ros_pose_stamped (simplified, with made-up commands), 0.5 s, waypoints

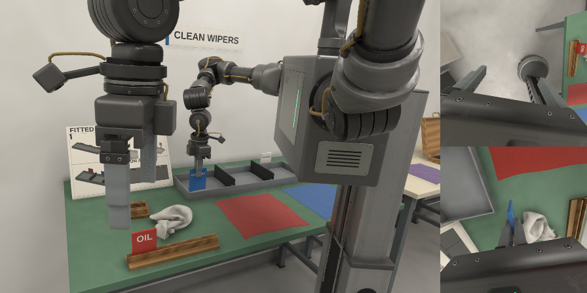R 383 -288 153, 0 0 -100, -47 88 0, 5. L 408 451 419, 0 0 -100, 0 -100 0, 110. Base. Camera 311 787 583, -1 -96 -28, -100 -1 6
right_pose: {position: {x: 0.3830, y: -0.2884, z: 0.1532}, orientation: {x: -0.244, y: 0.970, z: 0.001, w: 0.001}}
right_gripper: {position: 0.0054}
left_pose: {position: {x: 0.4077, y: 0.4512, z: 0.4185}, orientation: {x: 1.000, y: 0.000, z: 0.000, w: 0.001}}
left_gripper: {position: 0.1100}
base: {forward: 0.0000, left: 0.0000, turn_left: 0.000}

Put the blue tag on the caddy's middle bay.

right_pose: {position: {x: 0.3218, y: -0.4844, z: 0.1529}, orientation: {x: -0.243, y: 0.970, z: -0.001, w: 0.001}}
right_gripper: {position: 0.0004}
left_pose: {position: {x: 0.4075, y: 0.4512, z: 0.4188}, orientation: {x: 1.000, y: 0.000, z: 0.000, w: 0.000}}
base: {forward: 0.0001, left: 0.0000, turn_left: 0.000}
